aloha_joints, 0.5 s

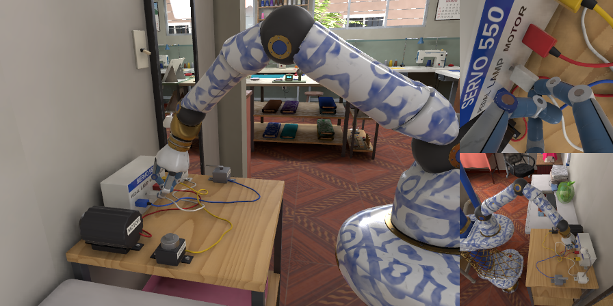R joints -7 51 -32 84 56 38 128, 683 -115 58, 40 5 -91, -92 1 -40, 8, tips 0 21 116, 7 2 143, -7 2 144. Torso joints 526. Base. Camera 298 601 448, 24 -91 -33, -97 -24 -3
[-0.113, 0.889, -0.551, 1.469, 0.972, 0.660, 2.233, 0.05, 0.000, 0.021, 0.116, 0.007, 0.002, 0.143, -0.007, 0.002, 0.144, 0.526, 0.000, 0.000, 0.000]

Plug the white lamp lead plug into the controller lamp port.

[-0.114, 0.925, -0.564, 1.392, 0.957, 0.693, 2.281, 0.09, 0.000, 0.021, 0.119, -0.010, -0.003, 0.133, 0.010, -0.003, 0.133, 0.526, 0.000, 0.000, 0.000]
